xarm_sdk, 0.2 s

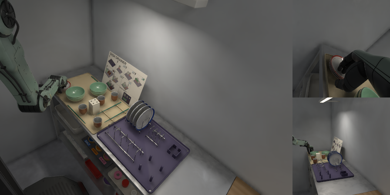R 377 515 837, 11 20 -97, 47 85 23, 30, tips 19 32 149, 30 81 150, 9 81 150, -13 48 80. Base. Camera 60 -622 1729, 59 51 -63, 74 -65 16
arm.set_servo_cartesian([377.4, 515.1, 837.4, 166.9, 0.1, 150.9])
arm.set_gripper_position(219)
arm.move_thumb(19.3, 32.0, 148.9)
arm.move_index(30.5, 80.5, 150.1)
arm.move_middle(8.7, 80.9, 149.6)
arm.move_ring(-13.3, 48.4, 79.5)
base.move(0.0, 0.0, 0.0)

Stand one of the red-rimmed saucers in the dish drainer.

arm.set_servo_cartesian([377.2, 514.9, 837.8, 166.9, 0.1, 150.9])
arm.set_gripper_position(180)
arm.move_thumb(19.3, 36.5, 148.9)
arm.move_index(30.5, 77.0, 150.1)
arm.move_middle(7.7, 77.9, 149.6)
arm.move_ring(-13.3, 48.4, 79.6)
